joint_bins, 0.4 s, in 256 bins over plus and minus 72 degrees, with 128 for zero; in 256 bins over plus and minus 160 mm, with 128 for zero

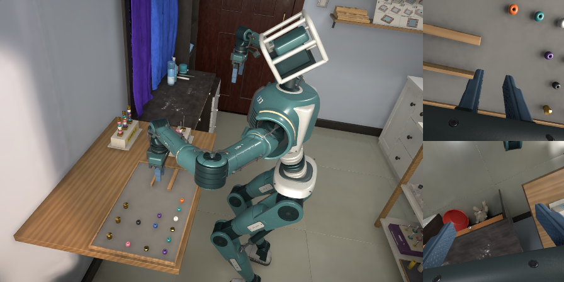R joints 123 72 -87 125 -60 112 -121, 302 -291 300, 0 0 -100, 0 100 0, 110. L joints 113 73 -118 114 94 -82 50, 396 349 111, -1 0 -100, -19 98 0, 28. Torso joints 329. Base. Camera -13 1121 883, 23 -79 -57, -94 -34 10

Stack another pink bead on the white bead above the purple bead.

128 128 128 128 128 128 128 255 124 144 130 113 123 126 98 65 128 128 128 128
